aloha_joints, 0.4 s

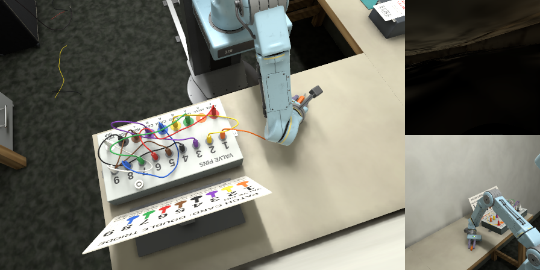R joints 11 55 8 94 9 95 -1, 519 83 13, -49 72 -49, -83 -56 0, 24. Torso joints 453. Camera 871 -312 780, -42 7 -91, 30 95 -7
[0.190, 0.969, 0.136, 1.633, 0.165, 1.653, -0.011, 0.33, 0.453]

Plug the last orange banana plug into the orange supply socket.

[0.197, 0.967, 0.136, 1.643, 0.170, 1.647, -0.017, 0.17, 0.453]
